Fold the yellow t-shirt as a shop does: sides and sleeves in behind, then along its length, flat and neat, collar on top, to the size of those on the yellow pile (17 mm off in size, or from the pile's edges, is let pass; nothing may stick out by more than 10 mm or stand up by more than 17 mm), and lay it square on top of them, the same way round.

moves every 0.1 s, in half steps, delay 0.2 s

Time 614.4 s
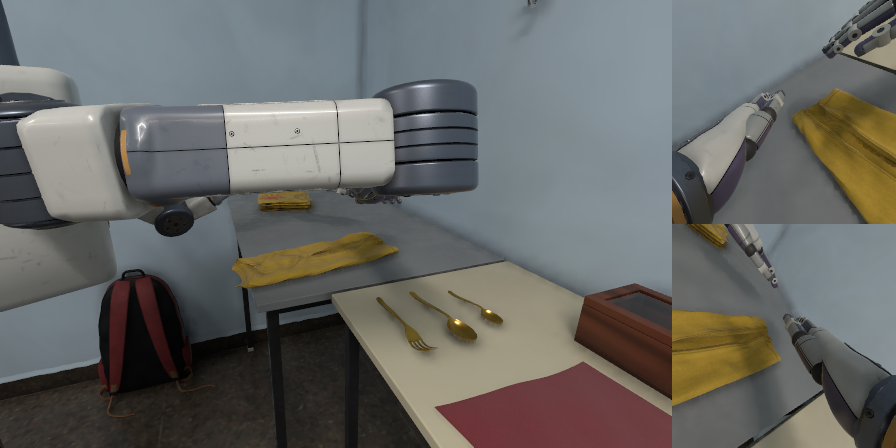C518 R523570440514597521531476592030t556604574i527643597m504654602r482645597l460623585e521512327 L496573489522597489407517468029t556396574i526357597m504347602r482355598l460377586e393567463

hold
Lt503502501i500501502
Lt518519511i499507509m500506506r501502502
Lt521547529i496521519m500519515r502510510l502503503
Lt501575543i495530523m500534520r503518515l505508509
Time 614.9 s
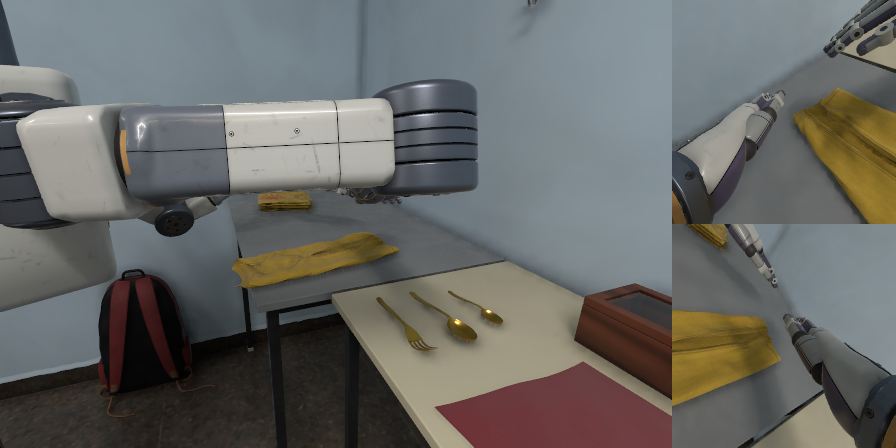C518 R523570440514597521531476592030t556604574i527643597m504654602r482645597l460623585e521512327 L496573489522597489407517468030t557397575i526357597m504347602r482355598l460377586e393567463

Lt458590540i496530519m500537516r504528519l509515514
Lt444573523m500527509r503521512l509515513
Lt455540507m500515503r502515507
Lt481521497m500506501r501511504l503505503
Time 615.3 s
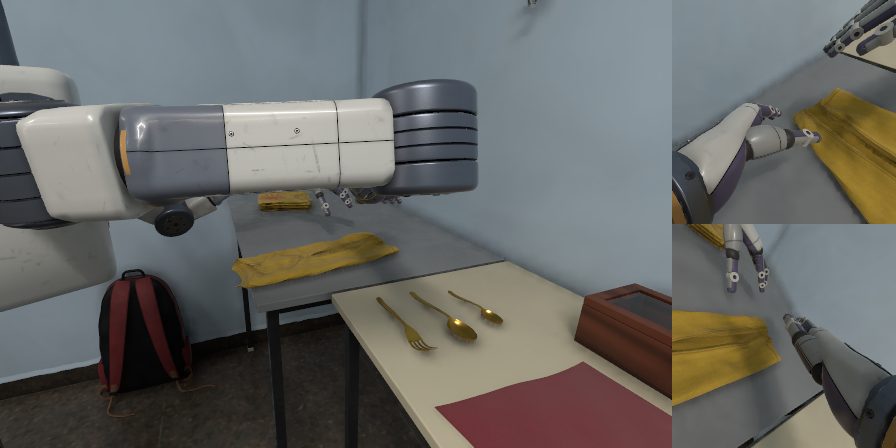C518 R523570440514597521531476592030t556604574i527643597m504654602r482645597l460623585e521512327 L496573489522597489407517468087t540492626i521391623m504388624r487382618l469391599e393567463

Lt491509497
Lt494505498
Rt503498501i499499502m500499500 Ll501501501
Rt518481511i498492509m500495505r500498502l500500501
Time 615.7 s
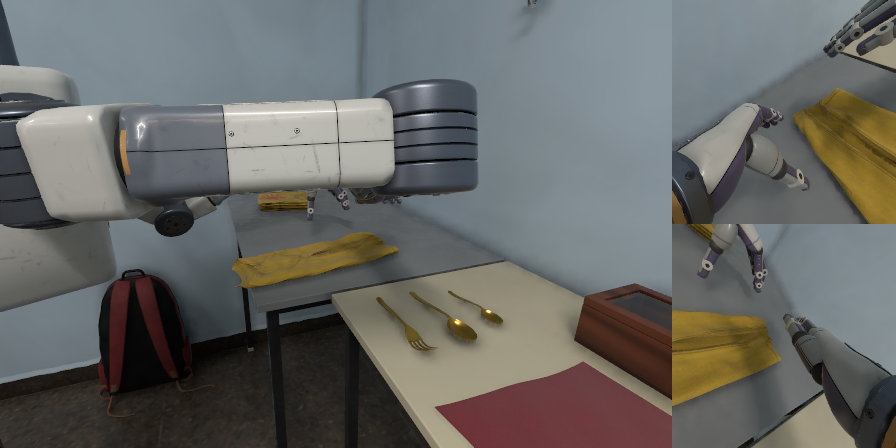C518 R523570440514597521531476592030t556604574i527643597m504654602r482645597l460623585e521512327 L496573489522597489407517468096t519511623i521394624m504394625r487392622l471396602e393567463

Rt521453530i496478520m500479516r502490510l502498504
Rt501425543i495469523m499469518r503482516l505493509 Ll500499500
Rt458409541i496476516m499467516r504471519l509487513
Rt445427523i498485508m500476509r503479513l509485513
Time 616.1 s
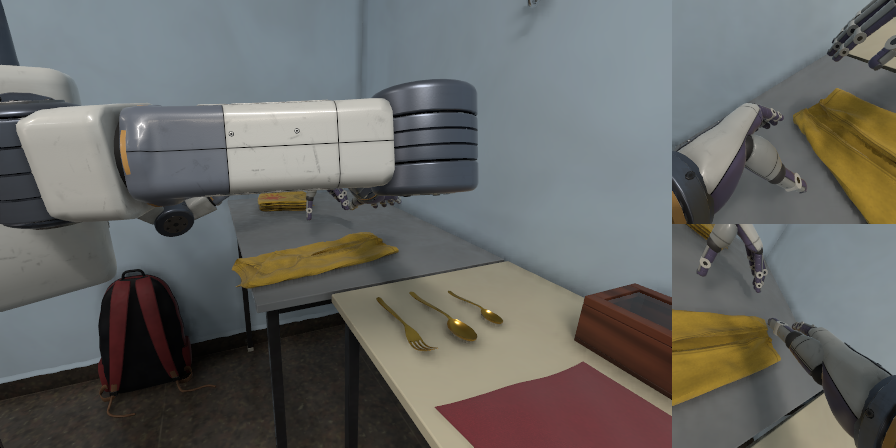C518 R523570440514597521531476592051t576564601i523624615m504635617r484636606l462620589e521512327 L496573489522597489407517468096t515512623i521394624m504394625r487393622l472397603e393567463

Rt453457506i499491504m500483504r502485508
Rt477479497r501489504l503493505
hold
Rt496496498l501499501
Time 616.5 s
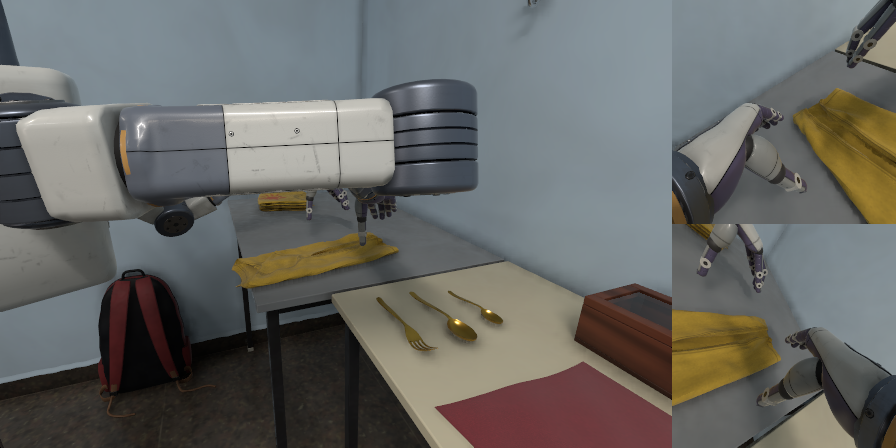C518 R523570440514597521531476592096t522494625i521608623m504609625r487614620l471606601e521512327 L496573489522597489407517468096t515512623i521394624m504394625r487393622l472397603e393567463

B500500497
Rt498500500 B500500486
B500500470
B500500459
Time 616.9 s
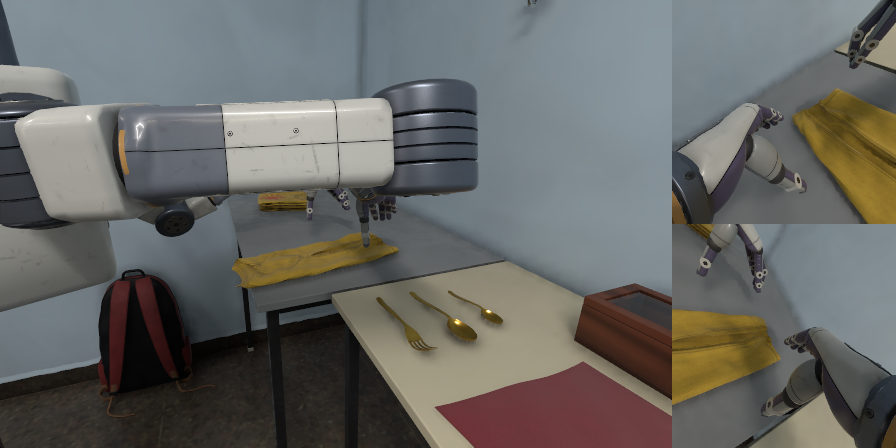C518 R525570438515597520533476591096t516488623i521606624m504606625r487607622l472605602e521512325 L498573487522597489406517469096t515512623i521394624m504394625r487393622l472397603e395567463

B500500461
B500500475
hold
hold
